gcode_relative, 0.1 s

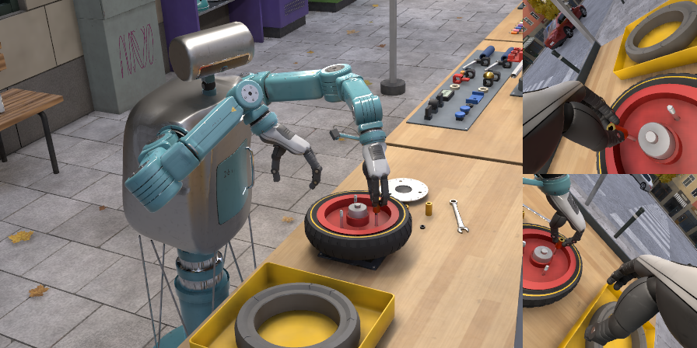R 447 -263 273, -1 0 -100, 100 0 -1, 75, tips 15 2 124, 21 92 125, 4 92 125. L 589 -100 154, 0 0 -100, -57 82 0, 10, tips 15 -33 125, 21 -58 125, 4 -59 125. Base. Camera 1018 -1639 1020, -39 81 -44, 92 39 -8

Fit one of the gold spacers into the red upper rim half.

T1 G91 G1 X0.0 Y0.0 Z0.0 A0.0 B0.0 C0.0 S74.7
T2 G91 G1 X0.0 Y0.0 Z0.0 A0.0 B0.0 C0.0 S0.0
